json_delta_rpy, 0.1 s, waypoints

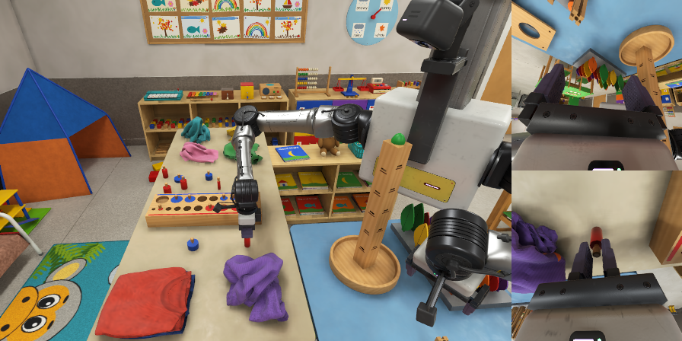R 374 -382 68, 0 0 -100, -70 -71 0, 19. L 381 162 287, -40 7 -91, -18 -98 0, 94. Base. Camera 885 141 754, -63 -59 -51, -69 73 0

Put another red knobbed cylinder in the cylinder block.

{"right": {"position": {"x": 0.1, "y": -0.1, "z": -3.2}}, "left": {"position": {"x": 0.0, "y": -0.2, "z": 0.4}, "rotation": {"roll": 0.1, "pitch": -0.7, "yaw": 0.0}}, "base": {"forward": -0.1, "left": 0.1, "turn_left": 0.0}}
